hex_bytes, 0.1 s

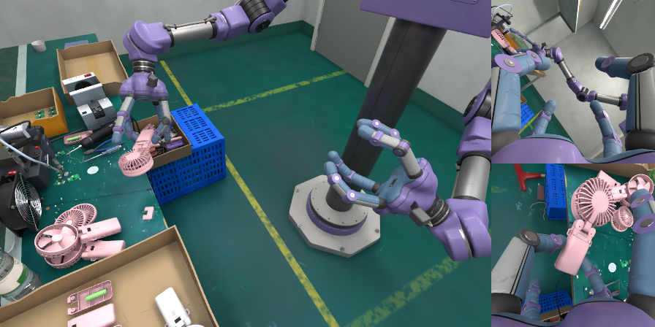R -277 537 592, 0 76 -65, -96 18 20, 36, tips 0 -28 177, 119 0 176, -2 28 177, -119 0 176. L 217 380 402, -77 -34 54, 12 -91 -40, 105, tips 0 62 179, 62 0 179, 0 -63 179, -62 0 179. Camera 649, 1 73 68, 100 -2 0

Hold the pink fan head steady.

7F66DF7E786C829868E3E8008008007EF8007FD80080080080080080080080080080080080075A800800800800800800800800800800800800
